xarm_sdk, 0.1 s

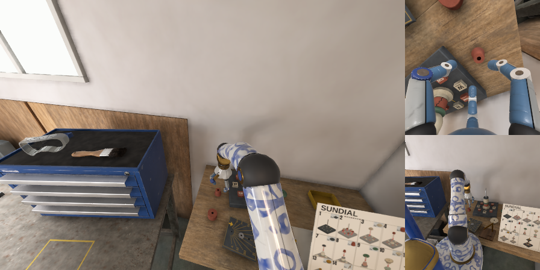R 580 187 101, 5 -1 -100, 85 52 4, 66, tips 0 -41 147, 35 20 147, -35 20 147. Base. Camera 27 172 771, 82 19 -53, 23 -97 0
arm.set_servo_cartesian([580.3, 186.7, 101.2, 177.7, 2.1, 121.2])
arm.set_gripper_position(393)
arm.move_thumb(0.0, -41.4, 146.8)
arm.move_index(35.1, 20.3, 146.7)
arm.move_middle(-35.2, 20.4, 147.2)
base.move(0.0, 0.0, 0.0)

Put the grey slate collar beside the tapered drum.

arm.set_servo_cartesian([572.8, 141.0, 145.4, 173.1, 1.5, 114.4])
arm.set_gripper_position(454)
arm.move_thumb(0.0, -45.9, 146.8)
arm.move_index(39.9, 23.1, 146.6)
arm.move_middle(-39.3, 23.3, 147.1)
base.move(0.1, 0.1, 0.0)
